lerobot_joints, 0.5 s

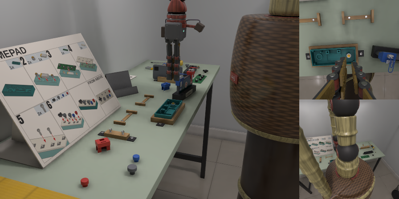R joints 19 10 52 110 0 8 6, 373 -117 131, 1 0 -100, -42 -91 0, 11. Torso joints 394. Base. Camera 516 805 382, -6 -94 -35, -100 6 0
{"j1.pos": 18.9, "j2.pos": 10.0, "j3.pos": 52.1, "j4.pos": 109.6, "j5.pos": -0.2, "j6.pos": 7.7, "j7.pos": 5.9, "grip.pos": 8, "t1.pos": 393.7, "forward.pos": 0.0, "left.pos": 0.0, "turn_left.pos": 0.0}

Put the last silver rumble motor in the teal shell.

{"j1.pos": 18.9, "j2.pos": 7.1, "j3.pos": 50.2, "j4.pos": 111.5, "j5.pos": -0.2, "j6.pos": 11.0, "j7.pos": 6.0, "grip.pos": 8, "t1.pos": 393.6, "forward.pos": 0.0, "left.pos": 0.0, "turn_left.pos": 0.0}
